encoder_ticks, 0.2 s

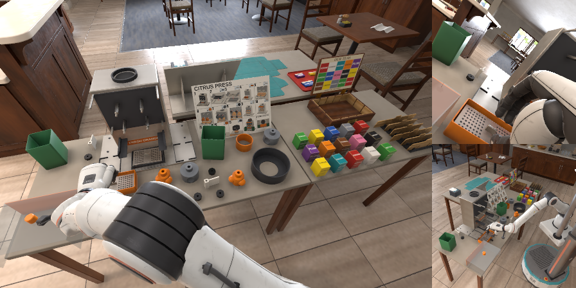R joints -86 48 86 102 -48 -44, 268 755 107, 30 22 -93, 76 53 37, 31, tips 21 41 176, 33 93 178, 9 93 178, -14 57 94, -30 55 85. Torso joints 501. Base. Camera 14 187 827, 63 23 -74, 34 -94 0
1069,2591,3031,3212,1501,1546,31,21,41,176,33,93,178,9,93,178,-14,57,94,-30,55,85,501,0,0,2048

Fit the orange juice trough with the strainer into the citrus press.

1069,2607,3026,3206,1499,1553,23,22,46,176,33,88,178,9,89,177,-15,57,94,-30,56,84,501,0,0,2048
